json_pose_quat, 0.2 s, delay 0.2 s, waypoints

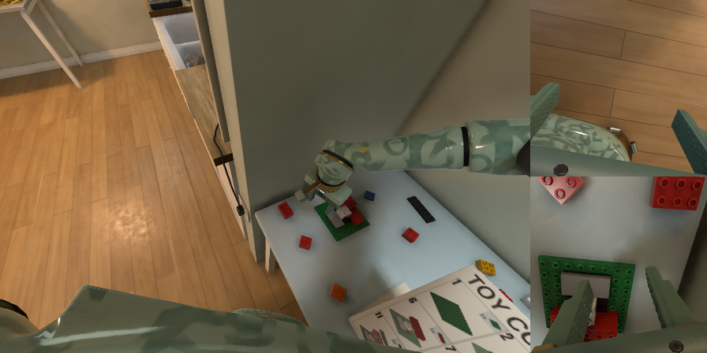R 458 -100 820, 5 -4 -100, 59 81 0, 52. L -59 315 513, -20 30 -93, 84 55 0, 110. Base. Camera 139 12 1362, 58 10 -81, 16 -99 0
{"right": {"position": [0.458, -0.100, 0.820], "rotation": [0.029, 0.309, 0.951, -0.011], "gripper": 0.052}, "left": {"position": [-0.059, 0.315, 0.513], "rotation": [0.163, -0.467, -0.864, -0.088], "gripper": 0.110}, "base": [0.000, 0.000, 0.000]}

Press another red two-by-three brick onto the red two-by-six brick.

{"right": {"position": [0.453, -0.083, 0.819], "rotation": [0.034, 0.170, 0.985, -0.005]}, "base": [0.000, 0.000, 0.001]}
